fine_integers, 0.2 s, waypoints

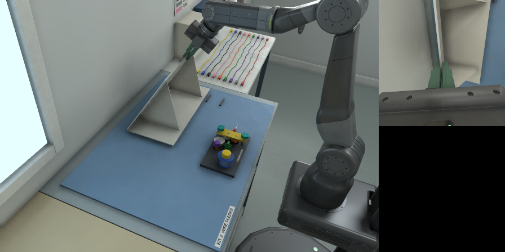R 644 -156 1125, 50 2 -87, -86 -2 -50, 3. Base. Camera 253 843 1688, 26 -72 -64, -92 -39 7
64438,-15575,112505,-19469,18964,-5062,251,0,0,0

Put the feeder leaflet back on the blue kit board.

64501,-15564,112220,-19436,18930,-5105,0,5,-8,-5
